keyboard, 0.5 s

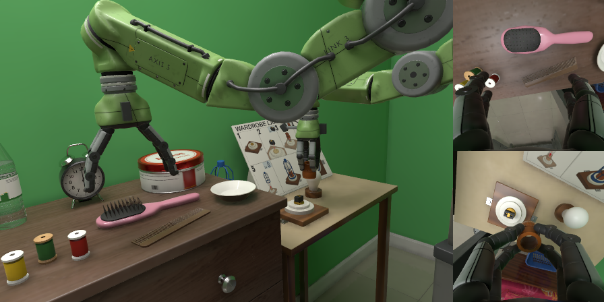R 243 273 935, 0 100 1, 45 -1 89, 14, tips 19 -13 146, 18 16 146, -18 17 146, -18 -16 146. L -187 152 545, 0 100 0, 89 0 45, 126, tips 18 74 147, 18 -74 147, -18 -74 147, -18 74 147. Base. Camera 419, -2 22 98, 100 7 0

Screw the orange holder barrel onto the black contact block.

R> a35 f38 s29 q14 x14 L> a1
